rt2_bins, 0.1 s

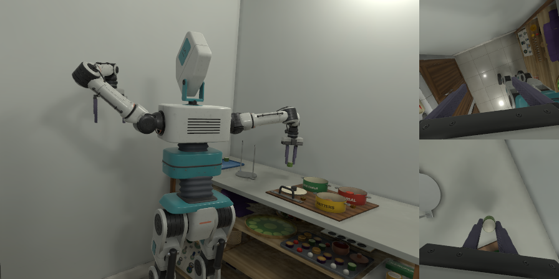R 161 -763 115, 0 0 -100, -42 -91 0, 36. L 331 340 361, 0 0 -100, 0 -100 0, 128. Base. Camera -1279 631 527, 87 -47 -15, -47 -88 6

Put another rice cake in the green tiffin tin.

0 128 128 128 128 128 128 185 128 128 128 128 128 128 0 116 128 118
